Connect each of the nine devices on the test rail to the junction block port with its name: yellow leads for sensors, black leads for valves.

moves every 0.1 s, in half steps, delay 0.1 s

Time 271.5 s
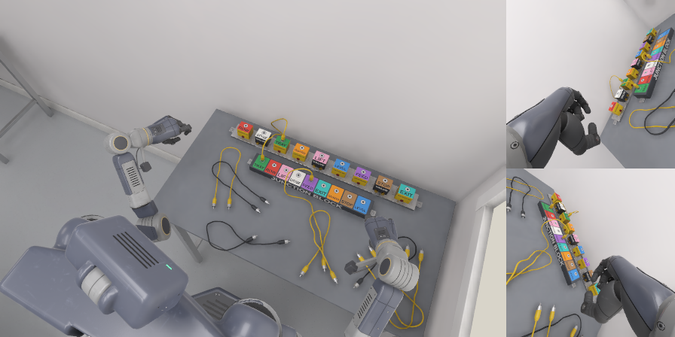C561 R582752329523595521485482597010t518529606i517565608m506544574r490540566l478539560e549751238 L432749418531585541419547465010t517471606i518435608m506456574r490460566l478461560e410771341

R498498499500502500500
hold
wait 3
R496498499
R494498500
hold
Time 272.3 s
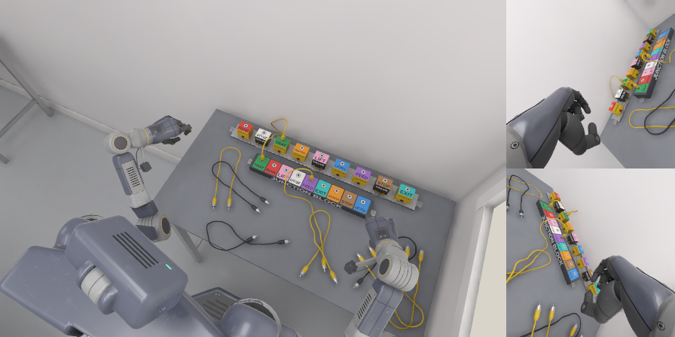C561 R582752330523595521486482597010t518529606i517565608m506544574r490540566l478539560e549751238 L432749418531585541419547465010t517471606i518435608m506456574r490460566l478461560e410771341

hold
hold
B503497500
B512489500
B523478500
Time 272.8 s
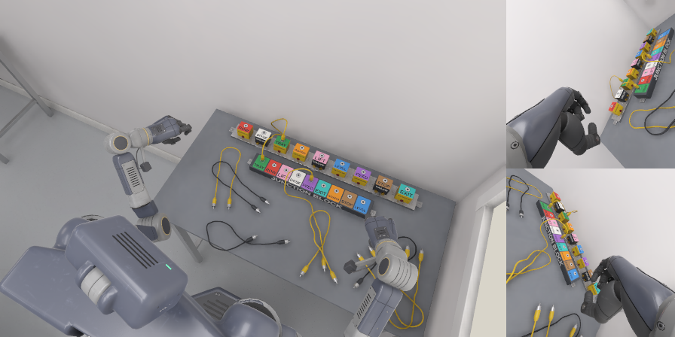C561 R584751331523595521486482597010t518529606i517565608m506544574r490540566l478539560e552751239 L434749420532585542419547465010t517471606i518435608m506456574r490460566l478461560e413771342

B531471500
B531470500
B526475500
B515485500
hold
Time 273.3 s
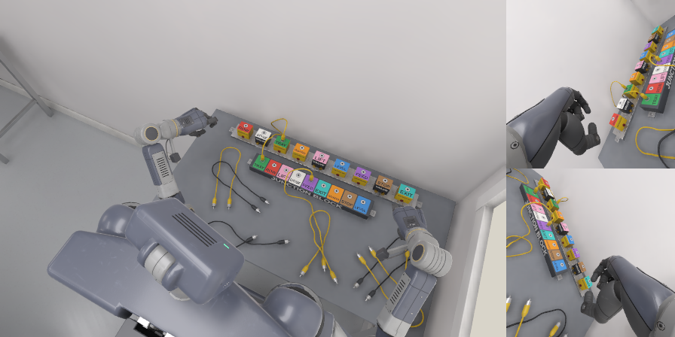C561 R605753338522595520486482597010t518529606i517565608m506544574r490540566l478539560e571751245 L456750427531586541418546465010t517471606i518435608m506456574r490460566l478461560e432771349

hold
hold
hold
hold
hold
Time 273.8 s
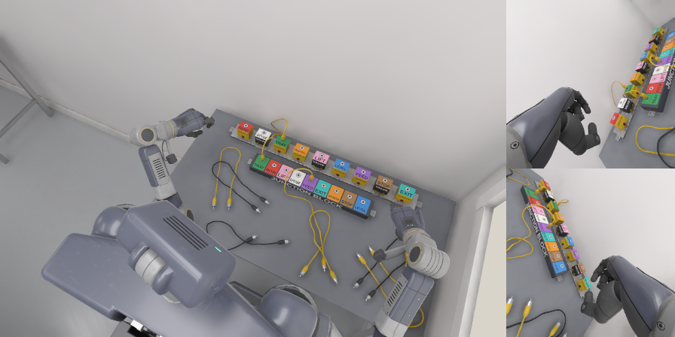C561 R602752337523595521486482597010t518529606i517565608m506544574r490540566l478539560e570751245 L452749426531585541419547465010t517471606i518435608m506456574r490460566l478461560e431771348

hold
hold
hold
hold
L502500500
